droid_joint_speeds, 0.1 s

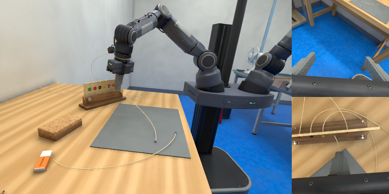R joints 99 34 59 81 -55 70 -76, 246 -671 883, -10 -13 -99, -69 72 -2, 0. L joints -1 17 -5 128 66 35 57, 408 76 938, 32 -73 -60, -88 -46 10, 110. Torso joints 462. Camera 963 -636 1077, -94 12 -31, 11 99 7

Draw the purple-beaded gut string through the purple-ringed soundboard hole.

[0.01, -0.01, 0.00, 0.02, 0.01, -0.01, 0.00, 1.00, 0.00, 0.00, 0.00, 0.00, 0.00, 0.00, 0.00, 0.00, 0.000]
